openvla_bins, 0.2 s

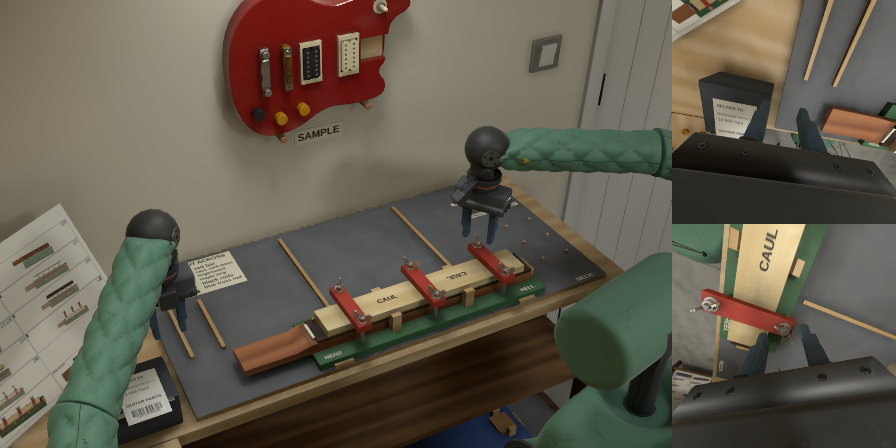R 302 21 1758, 2 82 57, -86 -28 42, 44. L -304 189 1511, 1 82 57, 90 -26 35, 38. Base. Camera 1150, -1 -82 -57

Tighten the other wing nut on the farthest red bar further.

128 134 132 128 128 128 101 128 128 128 128 128 128 88 128 128 128
